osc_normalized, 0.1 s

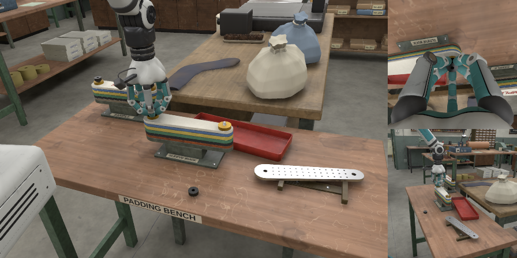R 593 -110 930, 0 0 -100, 97 25 0, 17, tips 0 -16 144, 15 -5 144, 11 13 144, -10 14 144, -16 -6 144. Base. Camera -136 -369 1333, 83 17 -53, 16 -99 -6

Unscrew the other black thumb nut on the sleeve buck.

[-0.004, 0.004, 0.000, 0.001, 0.001, 0.315, 0.78, 0.000, 0.000, 0.000, 0.000, 0.000, 0.000, 0.000, 0.000, 0.000, 0.000, 0.000, 0.000, 0.000, 0.000, 0.000, 0.000, 0.000, 0.000]
